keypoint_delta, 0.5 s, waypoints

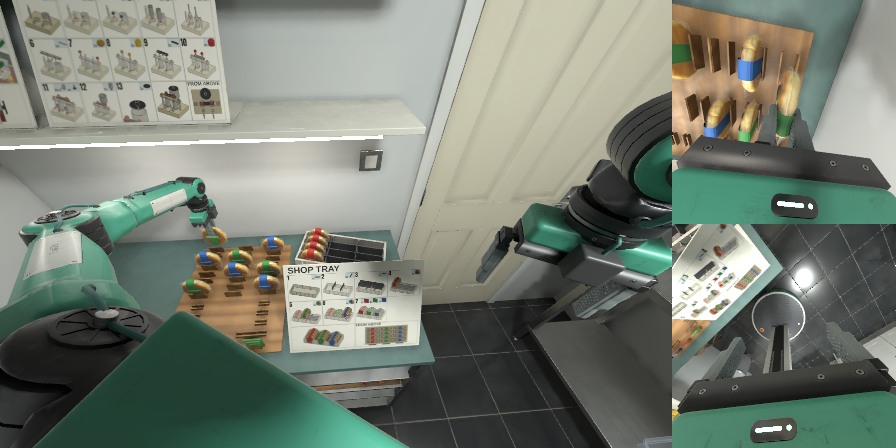R 273 285 171, 0 100 0, 90 0 -44, 110. L -497 650 652, 0 100 0, -6 0 100, 17. Base. Head 26 43. Camera 810, 0 68 73, 100 0 0

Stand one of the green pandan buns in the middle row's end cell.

R500500500 L684451512504501495498501504 B500500500 E500500
